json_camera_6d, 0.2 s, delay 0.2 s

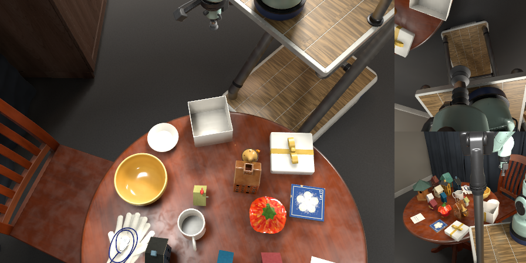R 44 -281 1043, 6 39 92, -67 -67 32, 40. Camera 1264, -6 -39 -92
{"arm": {"position": [0.044, -0.281, 1.043], "rotation": [-0.743, 0.632, -0.221, -0.667, -0.671, 0.324], "gripper": 0.040}}

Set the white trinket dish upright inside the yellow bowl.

{"arm": {"position": [0.040, -0.275, 1.049], "rotation": [-0.732, 0.643, -0.225, -0.679, -0.660, 0.321], "gripper": 0.040}}
